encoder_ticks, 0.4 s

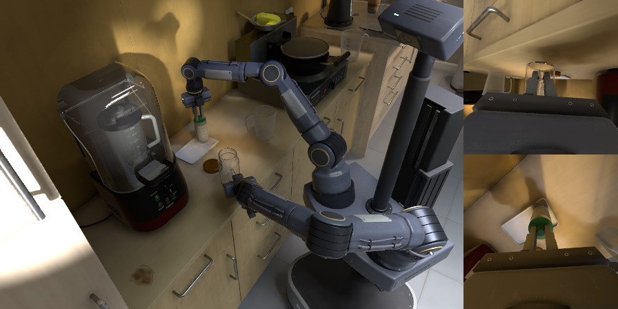R joints 63 31 33 49 -32 91 -131, 378 -651 132, 1 -1 -100, -100 0 -1, 16. L joints -16 69 43 83 -15 24 -54, 392 -305 42, -13 -81 -57, 99 -16 0, 12. Torso joints 399. Base. Camera 732 514 957, -29 -70 -66, -89 44 -8
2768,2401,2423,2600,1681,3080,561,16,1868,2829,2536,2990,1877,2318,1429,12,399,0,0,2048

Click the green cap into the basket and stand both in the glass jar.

2766,2405,2420,2595,1682,3085,558,0,1869,2828,2539,2989,1878,2319,1428,0,397,0,0,2048
